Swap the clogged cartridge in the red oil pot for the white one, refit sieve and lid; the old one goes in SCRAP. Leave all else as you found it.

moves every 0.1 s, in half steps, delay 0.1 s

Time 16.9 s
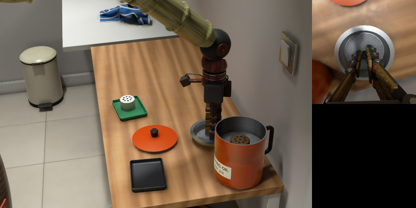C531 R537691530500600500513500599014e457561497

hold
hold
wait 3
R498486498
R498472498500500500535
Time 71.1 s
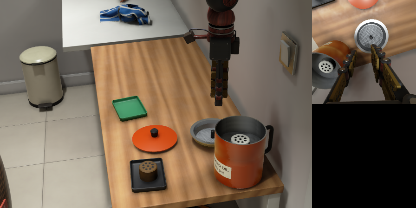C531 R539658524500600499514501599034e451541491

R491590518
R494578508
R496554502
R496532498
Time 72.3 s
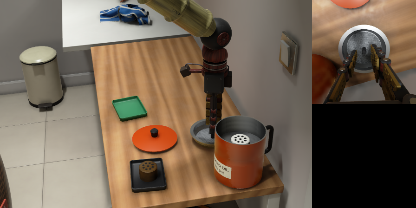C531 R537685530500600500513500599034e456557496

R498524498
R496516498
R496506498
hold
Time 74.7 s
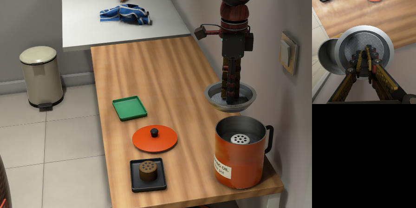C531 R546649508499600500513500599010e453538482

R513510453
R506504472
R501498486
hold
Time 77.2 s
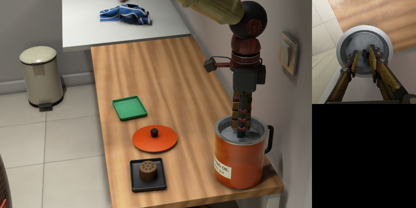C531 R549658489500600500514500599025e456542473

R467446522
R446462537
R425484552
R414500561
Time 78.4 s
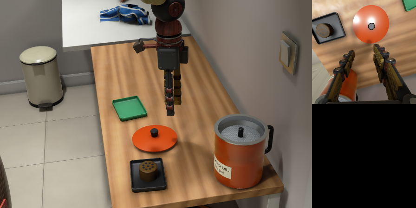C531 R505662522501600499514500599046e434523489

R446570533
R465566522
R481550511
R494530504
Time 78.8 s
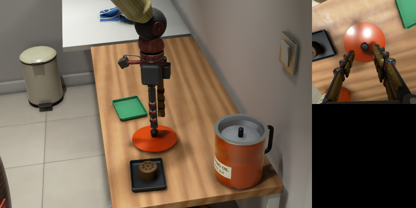C531 R495677529500600499514501599046e434529496

hold
R496500498
hold
hold
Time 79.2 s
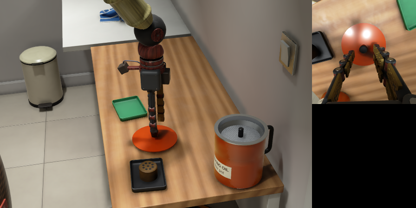C531 R495680529500600500514500599046e435531497

R496504498
R494512498
R494520498
R496524498502500500465
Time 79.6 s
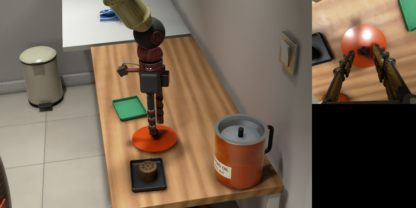C531 R494682529500600500514500599046e435532497

R496522498
R498516498
hold
R496500498
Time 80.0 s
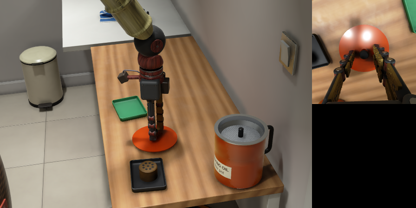C531 R494687529500600500514500599042e437536498

hold
hold
hold
R500484500
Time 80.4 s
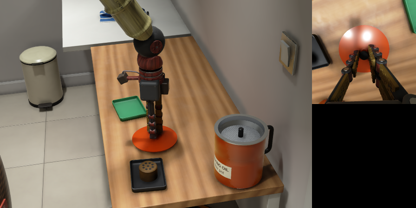C531 R494687529500600501514499599022e437536498

R500472500
R502448498
R502426494
R511406491
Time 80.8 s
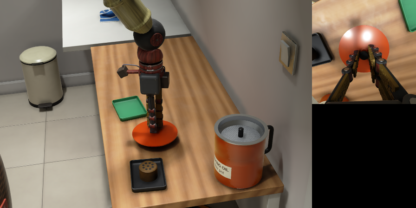C531 R494681529500600501514499599021e435533497

R521400483
R535402476
R548408469
R558422461
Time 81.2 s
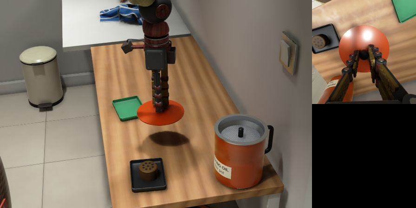C531 R500661525500600501513499599021e430522491

R569434454
R577450448
R581462446
R583474445
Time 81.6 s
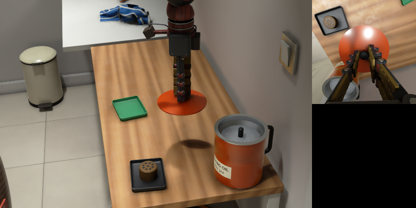C531 R516648516499600501513499599021e434520485

R585484443
R583492441
R583496443
R573498448
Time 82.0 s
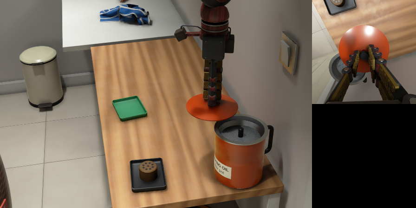C531 R535646504499600501513499599021e444527479

R561500457
R542498470
R523496481
R508494492
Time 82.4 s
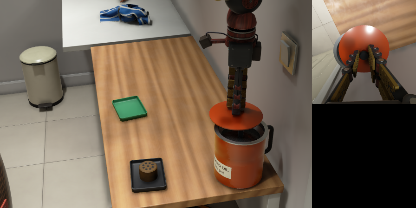C531 R547647496499600501513499599021e452536476

hold
hold
R496496498
R498496496
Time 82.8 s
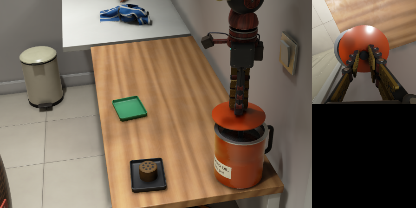C531 R548647495500600501513499599021e453537475

R499496490
R501498482
R502504472498500500500
R502510466
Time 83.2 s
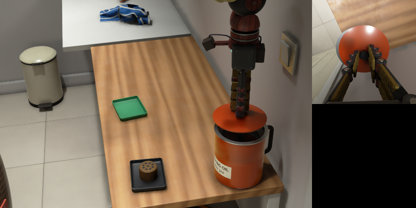C531 R549647493500600501513499599021e453537474

R499516476
R499516490500500500519
R498514500
R498508500
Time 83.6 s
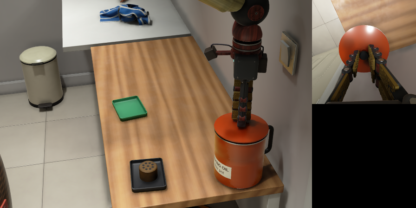C531 R549652489499600500514500599021e455539473

hold
R496500498
hold
hold
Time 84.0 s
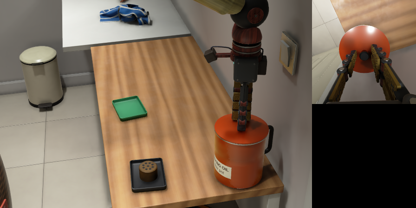C531 R549653489500600500513500599040e455540473

hold
R496486498
R496474498500500500540
R494454498500500500540
R490438497500500500540
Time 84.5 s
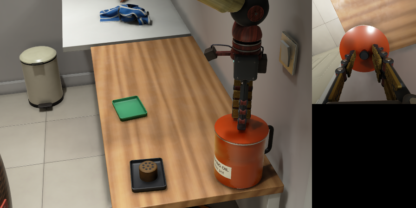C531 R549651489500600500513500599041e454539473

R472424494500500500540
R451424489500500500540
R443436489500500500540
R445452489500500500533
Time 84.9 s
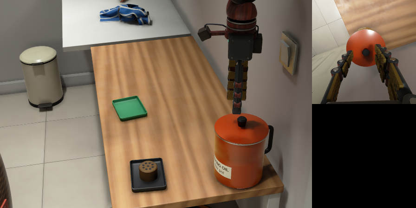C531 R544637488500600500513500599057e447528472

R458472492
R474484493
R488492495
hold
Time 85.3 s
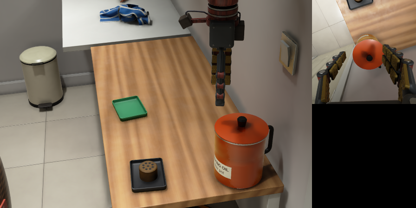C531 R535630487501600500513500599091e440520470

hold
hold
hold
hold
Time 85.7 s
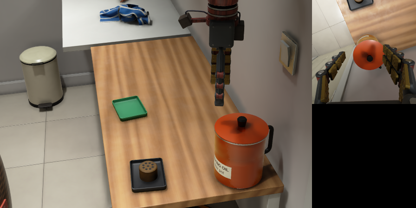C531 R535630487500600500513500599090e439519470

R496496498
hold
R496496498
hold
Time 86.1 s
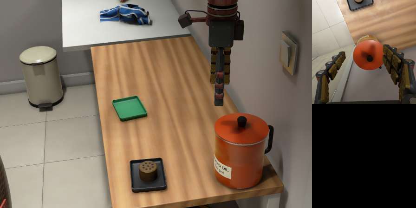C531 R534630487500600500513500599090e439519470

hold
hold
hold
hold
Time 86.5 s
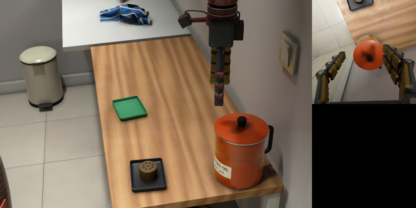C531 R534630487500600500513500599090e439519470

done
